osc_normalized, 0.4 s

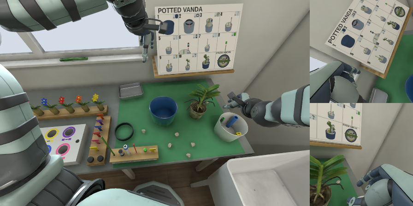R 522 -200 1031, 32 37 -87, 85 -52 9, 16, tips 13 19 105, 13 58 106, 5 37 63, -9 34 55. L 541 152 1203, 0 0 -100, -100 0 0, 61, tips 13 11 103, 13 -89 104, 5 -37 62, -8 -34 55. Base. Head 15 51. Camera 127 19 1445, 60 16 -78, 25 -97 0

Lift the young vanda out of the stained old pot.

[0.046, 0.112, -0.200, 0.290, -0.133, -0.326, 1.00, 0.007, 0.090, -0.031, 0.013, -0.115, -0.037, 0.000, 0.000, -0.012, 0.000, 0.000, -0.012, 0.000, 0.000, 0.000, 0.000, 0.000, 0.000, -0.51, 0.000, 0.000, 0.000, 0.000, 0.000, 0.000, 0.000, 0.000, 0.000, 0.000, 0.000, 0.000, 0.000, 0.000, 0.000, 0.000, 0.000]
